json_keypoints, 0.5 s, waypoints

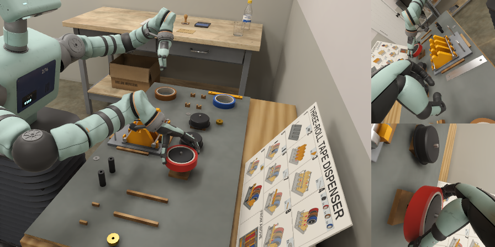R 665 -79 73, 43 -48 -77, 71 71 -4, 81, tips 13 -12 102, 18 96 99, 3 95 102. L 477 311 173, 0 0 -100, -32 95 0, 9, tips 14 -24 90, 15 -54 92, 5 -37 63. Base. Camera 820 -727 621, -18 82 -54, 97 25 5
{"right": {"points": [613.4, -22.2, 165.3, 629.7, -114.8, 75.4, 701.0, -43.9, 71.5], "thumb": [13.3, -12.0, 101.5], "index": [17.9, 95.7, 99.4], "middle": [3.2, 94.6, 102.1]}, "left": {"points": [477.5, 310.8, 293.1, 472.7, 324.6, 173.1, 481.7, 297.5, 173.0], "thumb": [14.4, -24.4, 90.5], "index": [14.6, -54.1, 91.7], "middle": [5.5, -37.1, 62.9]}, "base": [0.0, 0.0, 0.000]}

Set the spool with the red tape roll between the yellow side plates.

{"right": {"points": [619.1, -17.1, 177.0, 627.3, -102.6, 79.7, 699.8, -35.1, 77.0], "thumb": [12.3, -0.1, 104.5], "index": [17.1, 89.1, 102.6], "middle": [3.2, 88.6, 103.6]}, "left": {"points": [477.9, 310.7, 292.9, 472.9, 324.7, 173.0, 482.0, 297.4, 172.9], "thumb": [14.4, -24.9, 89.9], "index": [14.5, -54.1, 91.7], "middle": [5.4, -37.1, 62.8]}}
